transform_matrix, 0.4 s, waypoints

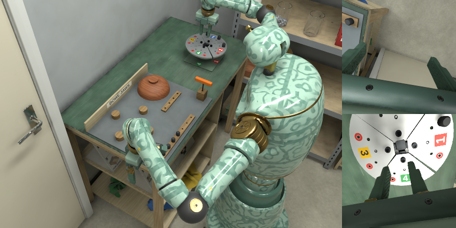R 491 -472 178, 1 0 -100, -100 7 -1, 32. L 422 420 169, -1 0 -100, -1 100 0, 110. Base. Camera 74 994 1178, 26 -63 -74, -92 -40 2
right matrix: -0.068 -0.998 0.010 0.491 -0.998 0.068 0.004 -0.472 -0.005 -0.010 -1.000 0.178; gripper: 0.032
left matrix: -1.000 -0.009 -0.008 0.422 -0.009 1.000 0.002 0.420 0.008 0.002 -1.000 0.169; gripper: 0.110
base: 0.000 0.000 0.000

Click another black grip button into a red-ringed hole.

right matrix: -0.069 -0.998 -0.001 0.466 -0.998 0.069 0.004 -0.316 -0.003 0.001 -1.000 0.179; gripper: 0.035
left matrix: -1.000 -0.009 -0.007 0.422 -0.009 1.000 0.001 0.420 0.007 0.002 -1.000 0.169
